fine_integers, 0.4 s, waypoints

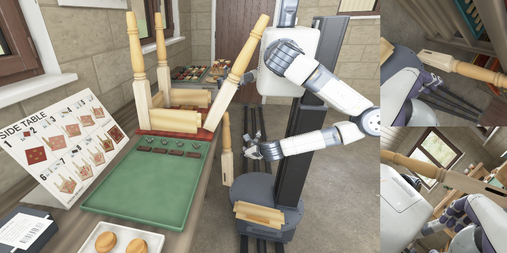R 209 -151 944, -87 49 7, 49 84 24, 46, tips 15 18 124, 21 78 125, 4 79 125, -13 77 122, -27 78 109. L 136 130 743, -1 -100 0, -47 0 88, 96, tips 15 10 123, 21 -104 125, 4 -105 125, -13 -105 121, -28 -102 104. Base. Camera 218 1009 1284, 22 -85 -47, -97 -23 -3
20887,-15100,94378,-2046,-15154,-6031,4555,1537,1778,12417,2082,7753,12534,415,7912,12525,-1277,7675,12170,-2730,7832,10928,13553,12965,74320,15355,-3953,3738,9600,1475,995,12328,2109,-10442,12467,379,-10483,12495,-1264,-10474,12133,-2759,-10177,10369,0,0,0

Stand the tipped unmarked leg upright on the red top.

20904,-15115,94353,-2044,-15151,-6032,1678,1575,3232,12148,2080,6716,12373,417,7274,12424,-1278,7473,12168,-2730,7665,10912,13567,12963,74321,15355,-3953,3737,9548,1480,1008,12311,2090,-10459,12462,378,-10398,12485,-1256,-10457,12103,-2785,-10296,10356,2,6,1
